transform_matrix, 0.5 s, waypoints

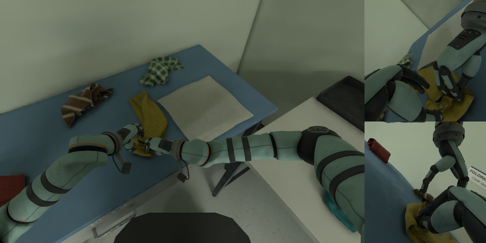R 390 123 823, 21 58 -79, 27 74 62, 0, tips 11 41 102, 18 37 103, 3 38 104. L 399 153 867, 16 -5 -99, -92 34 -17, 42, tips 13 -12 104, 18 -67 105, 3 -67 105. Base. Head 0 48. Camera 131 1 1365, 57 0 -82, 0 -100 0
right matrix: -0.940 0.269 0.210 0.390 0.341 0.740 0.580 0.123 0.001 0.616 -0.788 0.823; gripper: 0.000; thumb: 0.011 0.041 0.102; index: 0.018 0.037 0.103; middle: 0.003 0.038 0.104
left matrix: -0.347 -0.925 0.156 0.399 -0.938 0.343 -0.054 0.153 -0.003 -0.165 -0.986 0.867; gripper: 0.042; thumb: 0.013 -0.012 0.104; index: 0.018 -0.067 0.105; middle: 0.003 -0.067 0.105
base: 0.000 0.000 0.000
head: 0.000 0.839

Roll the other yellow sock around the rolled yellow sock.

right matrix: -0.940 0.269 0.210 0.391 0.341 0.740 0.580 0.123 0.001 0.617 -0.787 0.823; thumb: 0.019 0.072 0.080; index: 0.014 0.015 0.089; middle: 0.005 0.026 0.097
left matrix: -0.257 -0.921 0.293 0.388 -0.966 0.243 -0.085 0.151 0.007 -0.305 -0.952 0.847; index: 0.018 -0.066 0.105; middle: 0.003 -0.066 0.105
